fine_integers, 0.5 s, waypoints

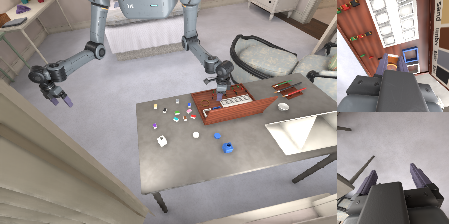R 519 -439 167, 0 0 -100, 0 -100 0, 94. L 245 459 81, -3 3 -100, 100 -2 -3, 29. Base. Camera 992 375 789, -62 -22 -75, -23 97 -9
51920,-43880,16689,-31414,0,-8,9400,24464,45950,8053,-22177,-21645,25,2875,0,0,0

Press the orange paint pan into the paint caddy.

51925,-43877,16686,-31415,0,0,9400,23430,59889,7708,-17733,-25506,75,1886,8,8,-1
